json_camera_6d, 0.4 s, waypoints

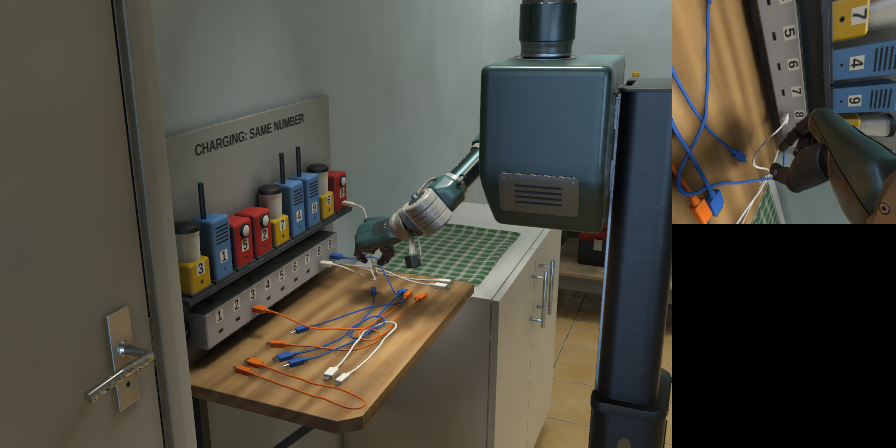R 81 80 1592, 2 53 85, -99 -12 10, 10, tips 15 29 124, 15 64 126, 7 43 74, -10 41 66, -22 39 60. Base. Camera 625, -3 -96 -29
{"arm": {"position": [0.081, 0.080, 1.592], "rotation": [-0.153, 0.839, -0.522, -0.988, -0.119, 0.099], "gripper": 0.010, "thumb": [0.015, 0.029, 0.124], "index": [0.015, 0.064, 0.126], "middle": [0.007, 0.043, 0.074], "ring": [-0.010, 0.041, 0.066], "little": [-0.022, 0.039, 0.060]}, "base": [0.000, 0.000, 0.000]}

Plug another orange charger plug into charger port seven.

{"arm": {"position": [0.176, 0.110, 1.554], "rotation": [-0.302, 0.914, -0.270, -0.844, -0.125, 0.522], "gripper": 0.009, "thumb": [0.015, 0.029, 0.124], "index": [0.015, 0.064, 0.126], "middle": [0.006, 0.043, 0.074], "ring": [-0.010, 0.041, 0.066], "little": [-0.022, 0.039, 0.060]}, "base": [0.000, 0.000, 0.000]}
